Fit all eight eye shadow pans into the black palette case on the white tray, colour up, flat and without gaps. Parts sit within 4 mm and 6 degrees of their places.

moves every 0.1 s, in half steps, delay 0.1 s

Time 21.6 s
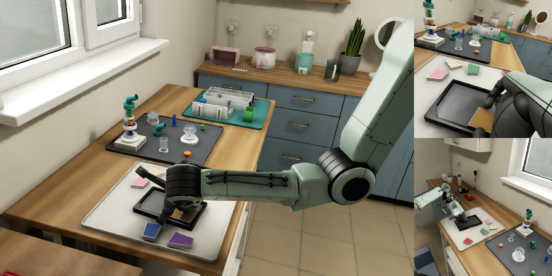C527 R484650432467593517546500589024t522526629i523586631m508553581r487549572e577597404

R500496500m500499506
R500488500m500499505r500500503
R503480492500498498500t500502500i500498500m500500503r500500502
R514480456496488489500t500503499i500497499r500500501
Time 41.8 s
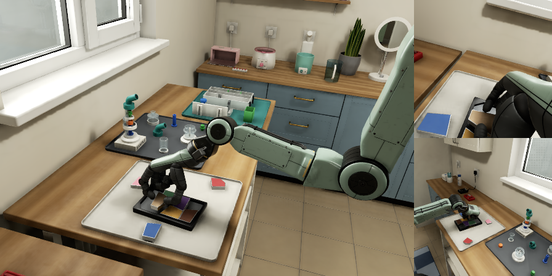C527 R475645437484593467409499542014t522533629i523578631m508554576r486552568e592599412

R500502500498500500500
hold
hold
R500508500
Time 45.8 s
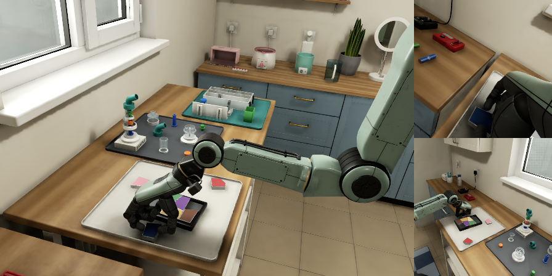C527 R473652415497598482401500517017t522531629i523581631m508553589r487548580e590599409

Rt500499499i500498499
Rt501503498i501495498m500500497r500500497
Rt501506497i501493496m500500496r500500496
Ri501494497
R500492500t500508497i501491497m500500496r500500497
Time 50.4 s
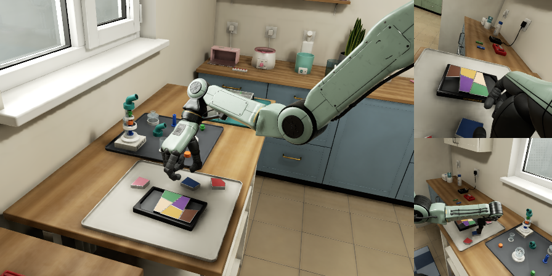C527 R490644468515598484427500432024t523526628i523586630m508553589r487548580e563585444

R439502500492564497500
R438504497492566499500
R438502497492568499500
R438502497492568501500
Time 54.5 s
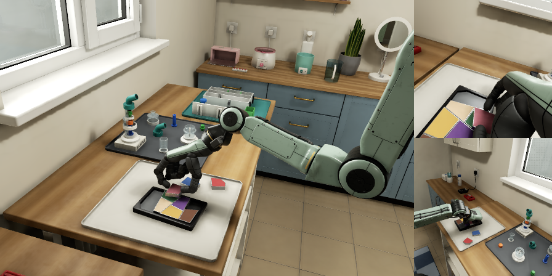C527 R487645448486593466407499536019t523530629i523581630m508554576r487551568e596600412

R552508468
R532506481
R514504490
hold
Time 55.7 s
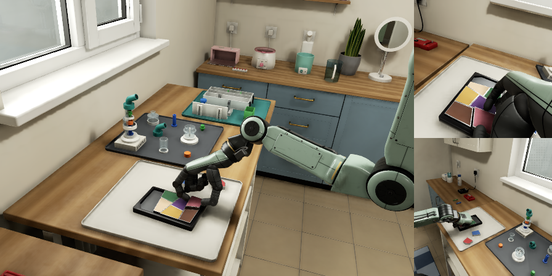C527 R499648440488593464406500533019t523530629i523581630m508554576r487551568e606600405

R500508500
R500510500
R500508500
R500506500t500505498i501494499
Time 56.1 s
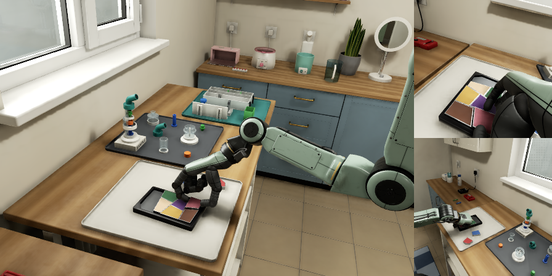C527 R499649440488593464406500533019t523530629i523581630m508554576r487551568e606600405

Rt500502499i500498499
Rt500499500i500501500
hold
Rt500498500i500501500
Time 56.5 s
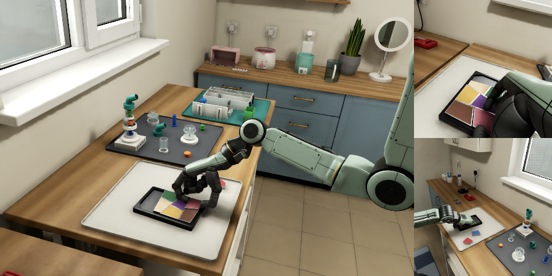C527 R499649440487593464406500533019t523530629i523582630m508554576r487551568e606600405

Rt500497500i500503500m500499504r500498504
Rt500498500m500500507r500499506
Rm500500507r500499506
Rm500500507r500499507
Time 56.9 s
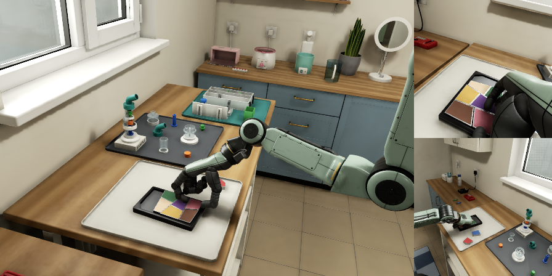C527 R499649440487593464406500533023t523527629i523584630m508553580r487550571e606600405

R500500500m500499506r500499506
R500498500m500499505r500499504
R500488500
R500480502500502500500r500500501
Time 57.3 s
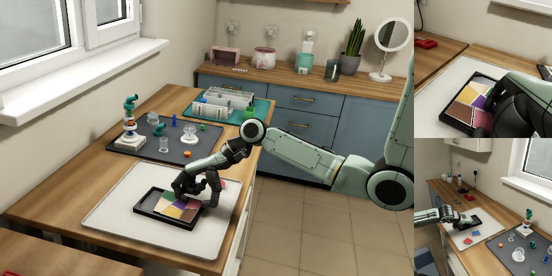C527 R499649440487593464406500533023t523527629i523585630m508552588r487549579e606600405

R497484508500508500500r500500501
R492490513502518498500
R483494526504536499500
R478496535505550497500
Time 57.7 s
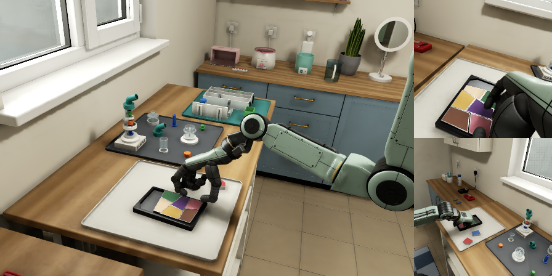C527 R498645441485593466408500540023t523527629i523585630m508552589r487549580e607600404

R478498535505552497500
R480500535505552497500
R484502534505552497500
R486502532505554495500
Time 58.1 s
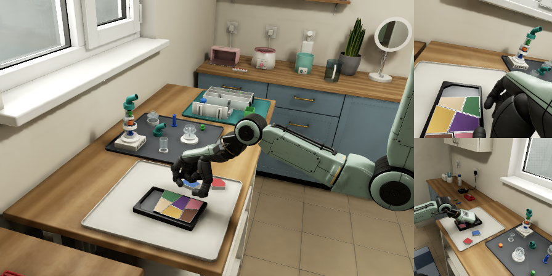C527 R493644449477594476430501572023t523527629i523585630m508552589r487549580e607600405

R489502531505554495500
R491502531505556495500
R493502531503560492500
R499504530501564492500
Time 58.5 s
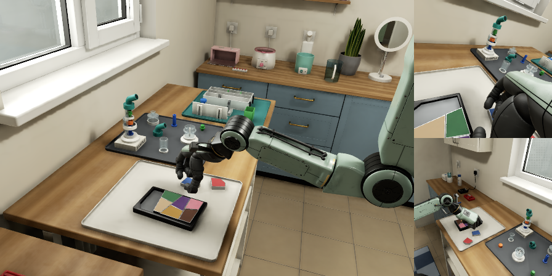C527 R490644457472596490466500594023t523527629i523585630m508552589r487549580e601600408

R501504529501566492500
R505502527501566492500
R510502526500564490500
R513504520497560491500
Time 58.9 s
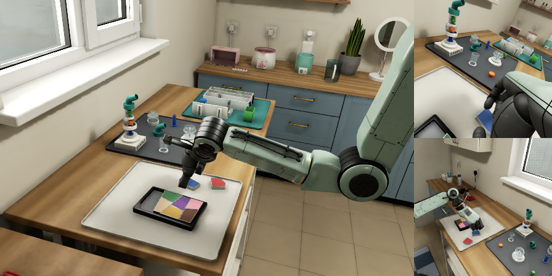C527 R491644464475597504515500599023t523527629i523585630m508552589r487549580e588599411

R515506519497554493500
R514510515497542493500
R509510508497526493500
R504508503499512496500
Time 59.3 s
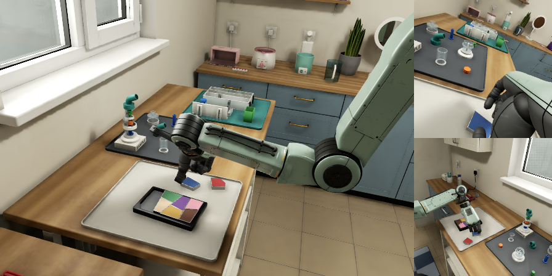C527 R494645469482598511553500585023t523527629i523585630m508552589r487549580e575596414

R502504500
hold
R500502500
R500504500
R500522502500502500500
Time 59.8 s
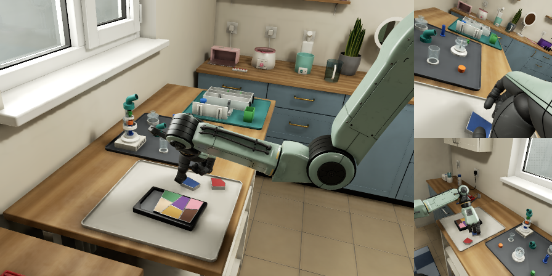C527 R495645469485598511558500582023t523527629i523585630m508552589r487549580e573595414

R500540502
R500534500500502500500
R500520500t500502500i500499500
Rt499505500i500495500
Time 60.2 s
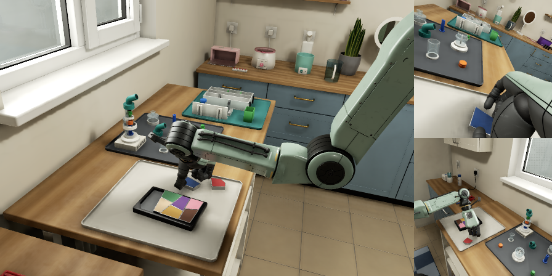C527 R495651469485598511559500581023t523527629i523585630m508552589r487549580e572595415

hold
Rt500504500i501495500
Rt500499500i500499500
Rt500500499i500497499m500500499r500500499
Rt501503498i501495498m500500497r500500496
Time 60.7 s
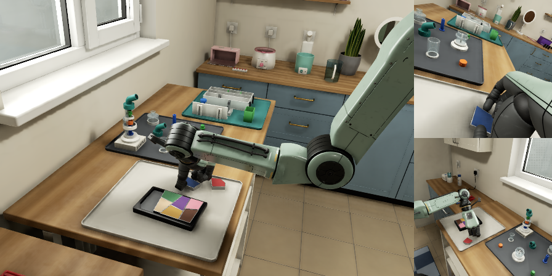C527 R495652469485598511559500581017t522530629i523581631m508552589r487549580e572595415

Rt501506497i501493497m500500496
R500500500m500500496r500500496
R500486500t500508497i501491497m500500496r500500497
R500470500m500500496r500500497
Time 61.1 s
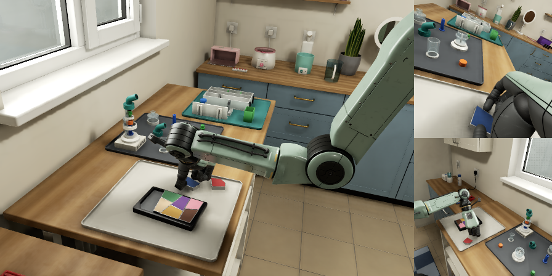C527 R495651469485598511559500581017t523530629i523581631m508552585r487549575e572595415

R496472497500492502500m500500496r500500497
R491482494500480500500m500500496r500501497
R484490489500466500500
R478494484500452500500m500500497r500501497
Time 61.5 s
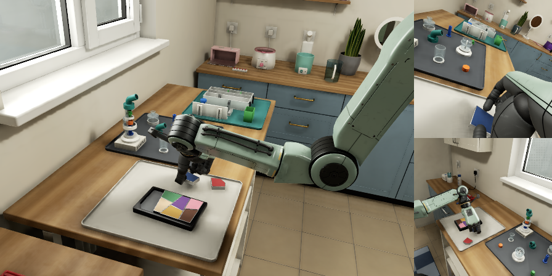C527 R493645468484598510550500587017t523530629i523580631m508552579r487549571e574596414

R475498480500440500500
R471500479500434502500m500501498r500501498
R471502479500434502500
R470502477500434502500t499507497m500502499r500502499
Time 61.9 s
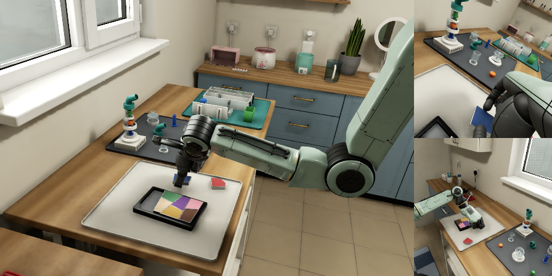C527 R487645463482598501505500600017t523530629i523580631m508553577r487550569e583598412

R470502477500434502500
R469502479500434502500
R469502479500434502500
R469502480500438502500
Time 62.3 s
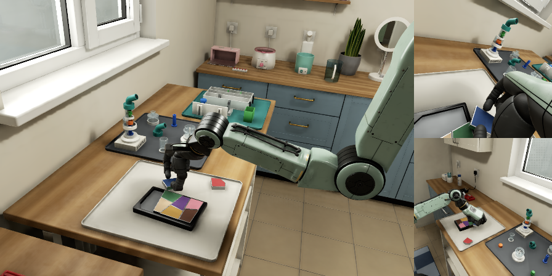C527 R481645458484598492456500590018t522530629i523580631m508555576r487552568e589599411

R471502481500440502500
R471502481500438502500
R471502479498440502500
R473504479498444500500
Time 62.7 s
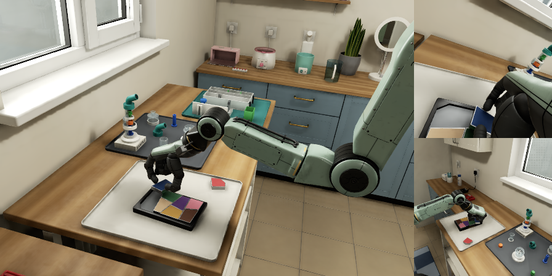C527 R474645453489598485420500559018t522530629i523580631m508555576r487552568e587599413

R476504484498452502500
R483504491498468502500
R491504494498482500500
hold
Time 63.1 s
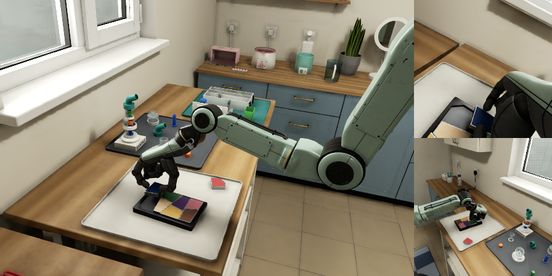C527 R470645450494598482405500532018t522530629i523580631m508555576r487552568e581597417

hold
hold
R500510500
R500516498502500500500
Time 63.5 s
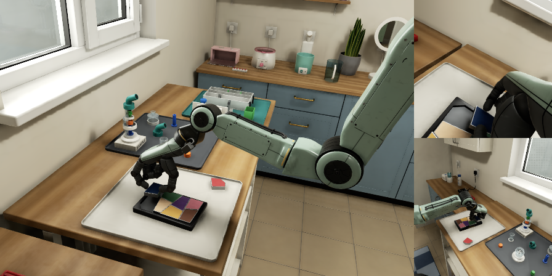C527 R470645450495598482405500531018t522530629i523580631m508555576r487552568e581597418

R502512498
R504508499
R502508500
R500510500
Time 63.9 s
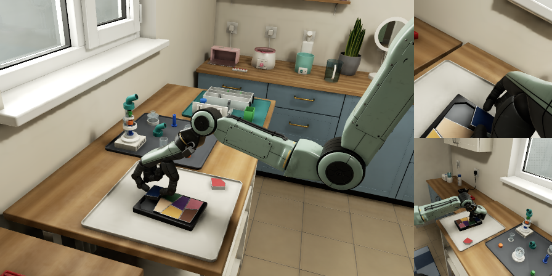C527 R471648449495598483405500531018t522530629i523580631m508555576r487552568e581597417

R498508502
R497506504t500505498i501493497
R499504504t500502499i500498499
Rt500499500i500501500
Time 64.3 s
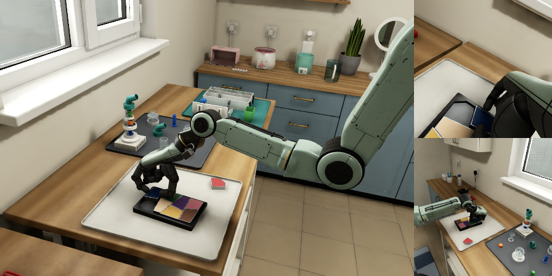C527 R470649450495598482405500530018t522530629i523580631m508555576r487552568e581597418

hold
Rt500498500i500501500
Rt500497500i499504500m500499504r500498504
Rt500498500m500500507r500499506
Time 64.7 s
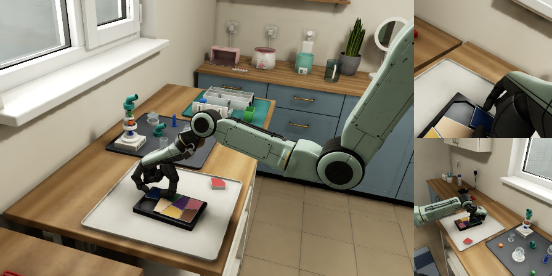C527 R470649450495598483405500531020t522529629i523582631m508554576r487552568e581597418

Ri500503499m500500507r500499506
Rm500500507r500499506
R500500500m500499506r500498505
R500498500m500499505r500498504
